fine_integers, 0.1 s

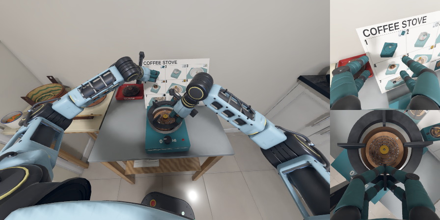R 459 45 144, 14 27 -95, 88 -47 0, 0, tips 19 -7 131, 19 8 130, -19 8 130, -19 -7 130. L 644 248 228, 81 2 -58, -1 -100 -5, 69, tips 18 43 131, 19 -43 131, -19 -43 131, -19 43 131. Base. Head 14 48. Camera 131 21 558, 65 16 -75, 24 -97 0
45927,4455,14382,-25360,-15177,-3940,0,1900,-733,13060,1857,751,13012,-1857,781,13002,-1857,-686,13007,64369,24802,22827,-27632,537,-14187,6946,1834,4302,13071,1857,-4265,13100,-1857,-4256,13083,-1857,4270,13114,0,0,0,2448,8374

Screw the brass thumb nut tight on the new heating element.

45824,4616,12223,-25179,-15240,-4042,35,1913,2360,10863,1757,-3460,9203,-1857,-3525,8898,-1857,3614,8708,64458,24893,22925,-27800,-120,-14419,6950,1832,4289,13071,1857,-4230,13081,-1857,-4244,13078,-1857,4299,13113,0,-5,-1,2442,8368
